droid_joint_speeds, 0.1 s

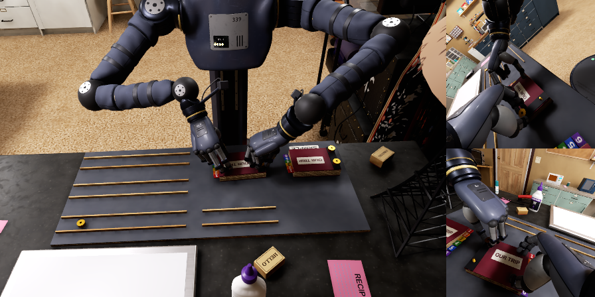R joints 54 39 -67 124 34 -71 83, 485 -27 813, 1 42 -91, 100 5 3, 47, tips 15 16 124, 24 78 125, 6 78 125, -10 40 66, -21 39 59. L joints 95 37 -108 94 124 -49 -55, 507 74 814, 0 1 -100, 8 100 1, 10, tips 15 -35 123, 23 -61 125, 6 -59 124, -9 -40 59, -21 -40 53. Torso joints 569. Base. Camera 1180 -25 1491, -74 -1 -68, 2 100 -4

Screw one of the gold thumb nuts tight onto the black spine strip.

[-0.03, 0.01, -0.01, 0.00, -0.03, 0.03, 0.00, 0.49, 0.000, 0.000, 0.000, 0.000, 0.000, 0.000, 0.000, 0.000, 0.000, 0.000, 0.000, 0.000, 0.000, 0.000, 0.000, -0.21, -0.57, 0.26, -0.91, 0.33, -1.41, -1.86, 1.00, 0.000, 0.000, 0.000, 0.000, 0.000, 0.000, 0.000, 0.000, 0.000, -0.005, -0.005, -0.010, 0.000, 0.000, 0.000, 0.014, 0.000, 0.000, 0.00]
